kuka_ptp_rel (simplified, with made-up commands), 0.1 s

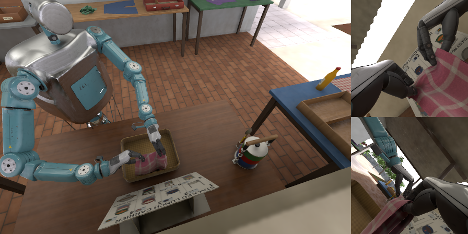R joints 26 51 -26 91 -45 24 90, 583 -259 978, 63 43 -64, 43 50 75, 0, tips 16 36 125, 21 50 125, 8 48 126. L joints 73 -11 -83 43 -12 -12 74, 653 -199 974, 53 -39 -75, -50 57 -65, 0, tips 15 -35 126, 21 -49 125, 3 -49 127. Torso joints 325. Base. Camera 824 -481 1664, -21 58 -79, 94 35 1

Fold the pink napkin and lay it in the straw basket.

R: PTP_REL {A1 -0.68, A2 -0.32, A3 -0.08, A4 0.22, A5 -0.05, A6 -0.34, A7 -0.44}
L: PTP_REL {A1 -0.09, A2 0.64, A3 -0.85, A4 0.87, A5 0.88, A6 -0.43, A7 -0.21}
